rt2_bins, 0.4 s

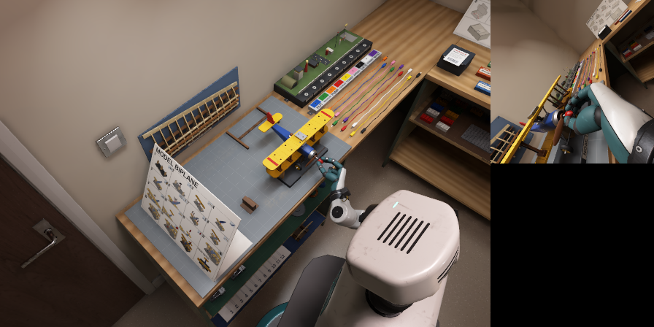R 261 -542 964, 94 -34 -2, -34 -94 0, 8, tips 16 35 124, 23 57 125, 6 58 126, -10 43 56, -22 42 51. Base. Camera 105 239 2071, 31 -48 -82, -87 -49 -4

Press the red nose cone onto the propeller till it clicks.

0 132 126 128 128 129 130 255 128 128 128 128 128 128 128 128 128 128 128 128 128 128 128 128 128 128
